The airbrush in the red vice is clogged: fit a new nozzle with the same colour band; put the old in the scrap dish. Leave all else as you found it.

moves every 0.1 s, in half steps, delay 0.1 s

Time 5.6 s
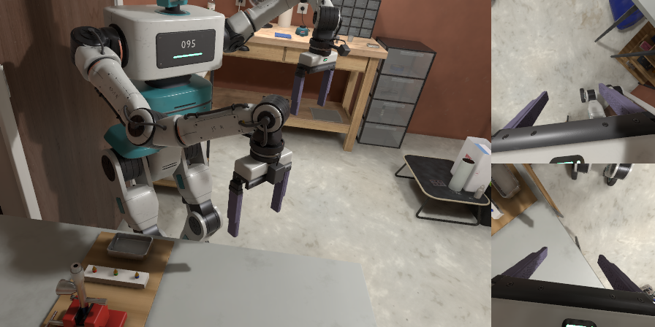C532 R520636401500600500573500569128e455596427 L560606503500600500427500431128e555525577

hold
L500502500
R500502500
R493494494500504500460e492496490
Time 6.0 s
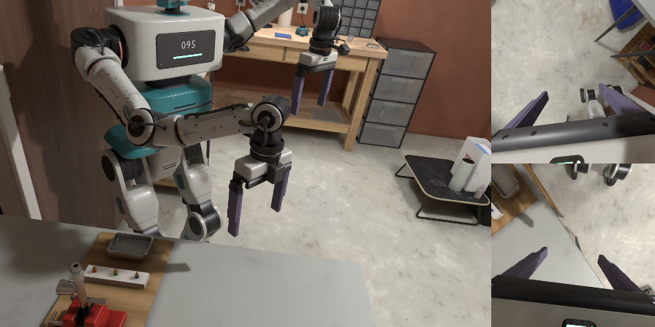C532 R520635401500600500573500569128e455596427 L560605503500600500427500431128e555525577

R477480482500514500460e474484469
R462466469500524500460e456470453
R446454457500536500460e444456442
R438446451502542500460e439450445
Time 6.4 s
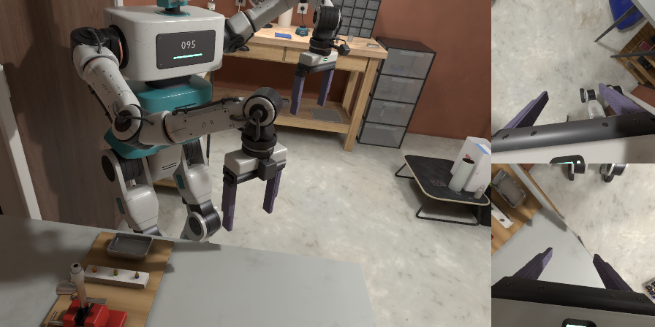C532 R512628394500600499584500554088e446590418 L560605503500600500427500431128e555525577

R432440447502544500460e438444451
R432440447500544500460e438446459
R432440447500544500460e442444466
R430442447502544500500e445444473
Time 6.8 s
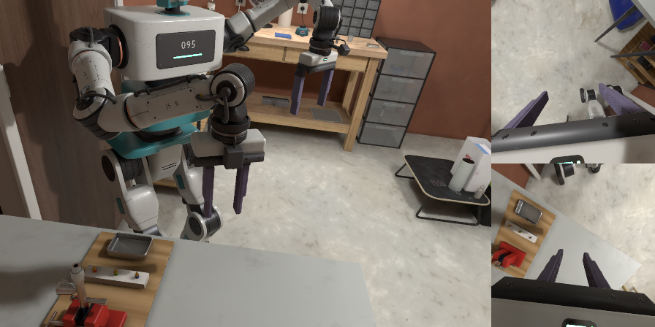C532 R498617384500600499596500527048e436581410 L560605503500600500427500431128e555525577

R429446444502546500500e445446479
R425458442500544500500e446454483 Le500500500
R422474437500544500500e442462486 Le500502502
R420488436500544500500e441466490
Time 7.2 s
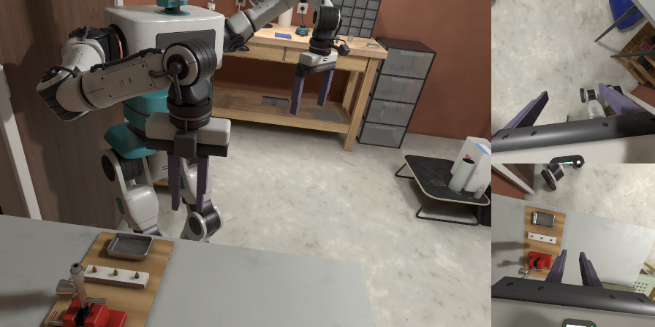C532 R480606369500600500599500488032e420567404 L560605503500600500427500431128e555525577

R418494436500544500500e444466493
R416498435500544500500
R417500433500544500500
R420502436500544502500
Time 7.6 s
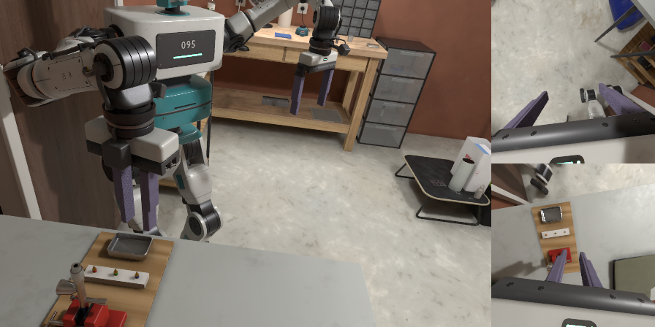C532 R464605357500600500591500459032e411563403 L560605503500600500427500431128e555525577

R426500440498544501500
R434500448498540500500
R450500460500532500500
R469500474500522502500
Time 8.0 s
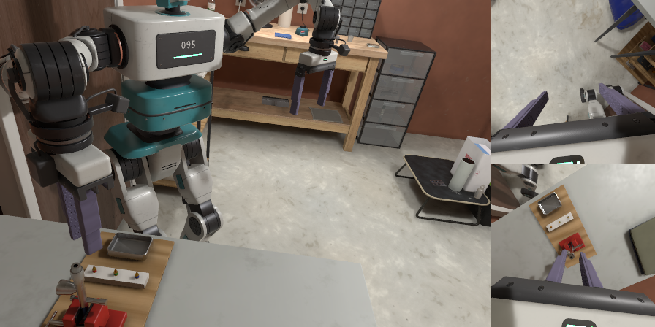C532 R448605344501600500573500432032e408562403 L560605503500600500427500431128e555525577

R488500489498510501500
hold
hold
hold
